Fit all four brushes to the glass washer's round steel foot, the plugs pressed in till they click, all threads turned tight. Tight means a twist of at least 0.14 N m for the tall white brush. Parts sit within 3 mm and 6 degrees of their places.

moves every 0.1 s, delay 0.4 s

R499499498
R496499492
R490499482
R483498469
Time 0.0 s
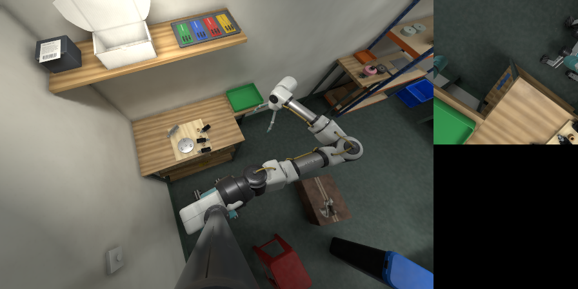C569 R586712378500600500411500454175t500404700i583548700m417548700e630642297

R476498458
R475498456
R478499461
R484499472
hold
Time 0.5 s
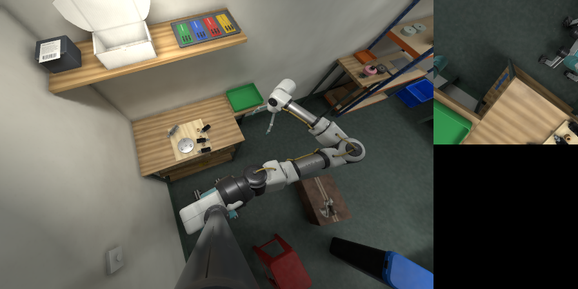C569 R583712373500600500411500454175t500404700i583548700m417548700e630641294

hold
hold
hold
hold
hold
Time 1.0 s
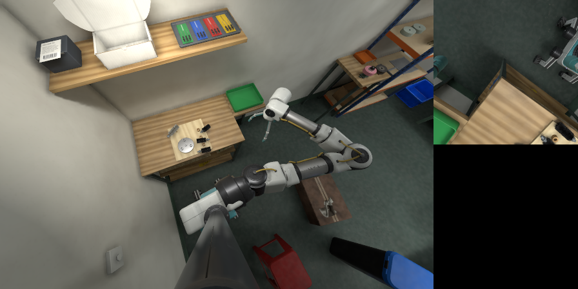C569 R576712361500600500411500454175t500404700i583548700m417548700e632639288

hold
R498498498
R498497498
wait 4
B502496504
R499499499 B507486515
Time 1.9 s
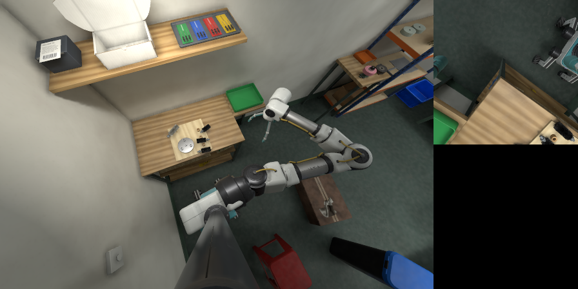C569 R576712361500600500411500454175t500404700i583548700m417548700e632639288

B514472530
B521460543
B525451551
B527448554
B526451553
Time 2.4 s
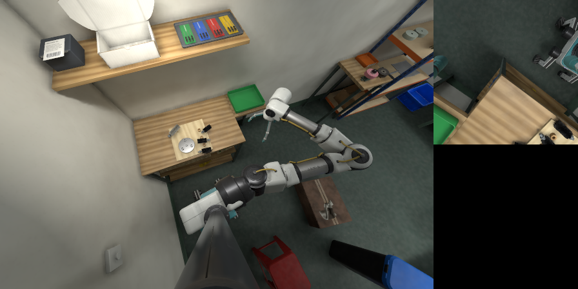C568 R577711362500600501411501454175t500404700i583548700m417548700e634639288

B524459547
B518469536
B510483522
hold
hold
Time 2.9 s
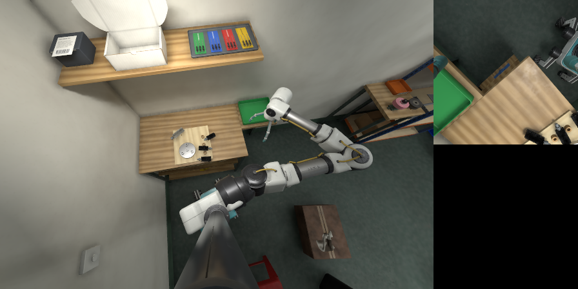C569 R576713361499600499411499454175t500404700i583548700m417548700e630638283

hold
hold
hold
hold
hold
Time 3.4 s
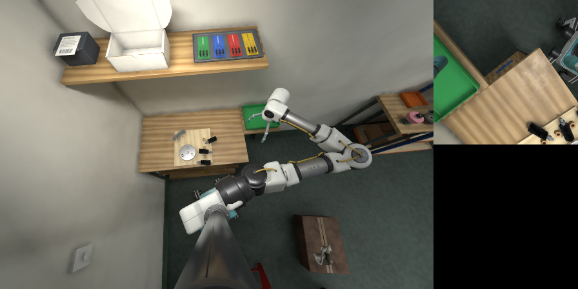C569 R573711359500600500411500454175t500404700i583548700m417548700e629639288

hold
hold
hold
R485506497t500502500i498499500m502499500 B500500500
R471515495500501500500t500508500i493496500m507496500
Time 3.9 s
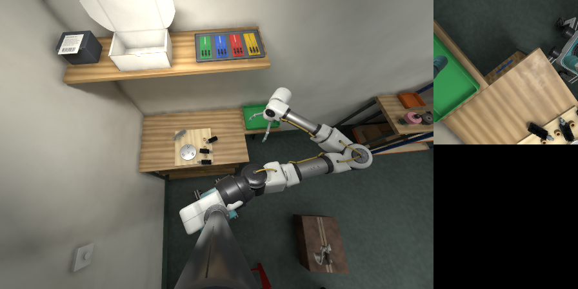C569 R576712361500600500411500454175t500404700i583548700m417548700e631639288

R452527493500504500500t500512500i490494500m510494500
R439534492500510499500t500511500i490495500m510495500
R432538491500522498500t500511500i491495500m509495500
R431538490500534497500t500511500i491495500m509495500
R434537491501544496500t500511500i491494500m509494500
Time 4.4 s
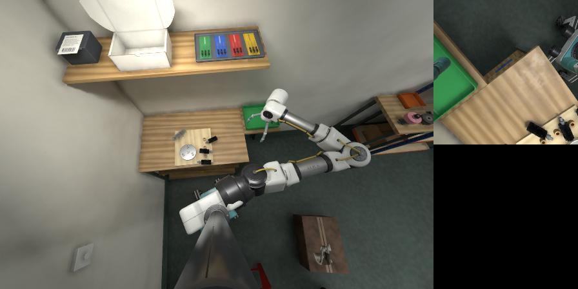C569 R571714361500600500411500455166t500410700i578545700m422545700e631639290

R437534492501550496500t500511500i491494500m509494500
R438533491502553495500t500511500i490494500m510494500
R438533490503555495500t500511500i490495500m510495500
R437535489504557495500t500511500i490495500m510495500e453545554
R436535490506558495500t500511500i490494500m510494500
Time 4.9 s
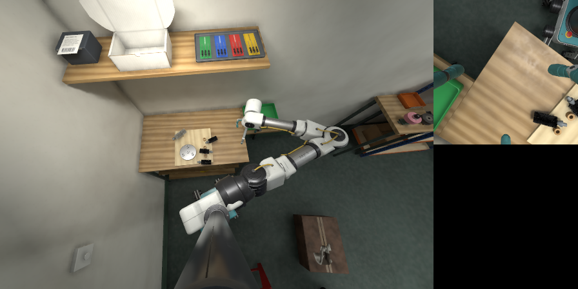C569 R547729358504600499401504489129t500430700i562536700m438535700e625647310

R434536490506559494500t500504500i495497500m505497500
R432537490507561494500t500518498i478487497m522487497
R431538489508563494500t500503500i497498500m503498500
R430539489509563493500t500512498i486492498m514492498
R428540488510560493500t500493501i509505501m491505501e424549523
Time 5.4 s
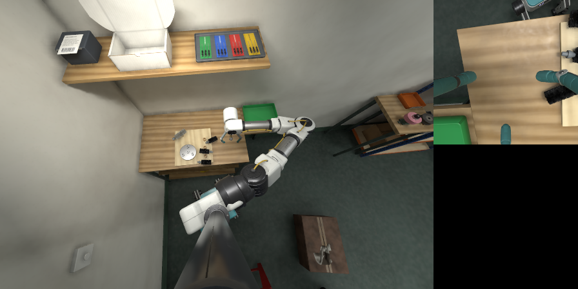C569 R524742354510599498419509558092t500448700i546526700m454526700e608665334

R426541489509553494500e422536521
R426541489507539496500e424528516
R430539489505524498500t500498500e430524510
R441533491
R455525492502505500500
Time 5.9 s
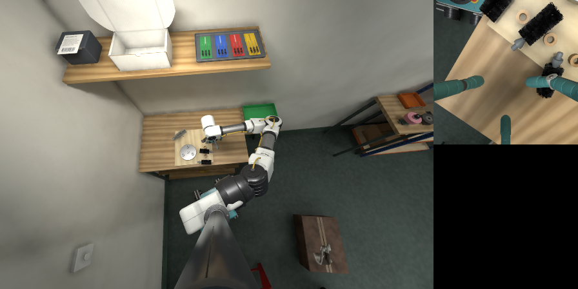C569 R499757351518598497487506599074t500455699i537521699m463521699e580686349

R472515495
R486507496
hold
hold
hold
